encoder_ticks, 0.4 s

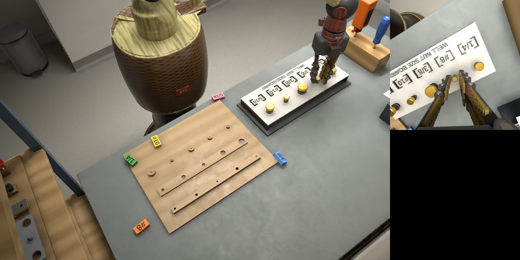R joints -42 24 32 82 0 41 62, 487 408 72, 0 0 -100, 34 94 0, 22. Torso joints 261. Base. Camera 1026 -256 891, -55 19 -81, 45 89 -9
1573,2324,2416,2978,2047,2520,2749,22,261,0,0,2048

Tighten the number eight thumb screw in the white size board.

1572,2325,2415,2978,2045,2521,2146,22,261,0,0,2048
